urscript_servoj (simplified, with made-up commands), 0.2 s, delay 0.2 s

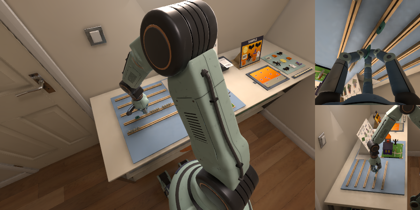R joints -14 27 112 -19 37 30, 428 69 84, 0 -17 -99, 100 0 0, 1, tips 0 -9 147, 7 6 146, -6 5 147. Torso joints 271. Base. Camera 38 178 709, 51 -26 -82, -45 -89 0
servoj([-0.2447, 0.4763, 1.9474, -0.3368, 0.6492, 0.5216])
rq_move(253)
set_thumb([0.000, -0.009, 0.147])
set_index([0.007, 0.006, 0.146])
set_middle([-0.006, 0.005, 0.147])
set_torso([0.271])
set_base([0.000, 0.000, 0.0000])

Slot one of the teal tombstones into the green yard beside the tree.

servoj([-0.1097, 0.2830, 2.1224, -0.3293, 0.6161, 0.3934])
rq_move(255)
set_thumb([0.000, 0.001, 0.141])
set_index([-0.001, -0.001, 0.141])
set_middle([0.002, -0.003, 0.140])
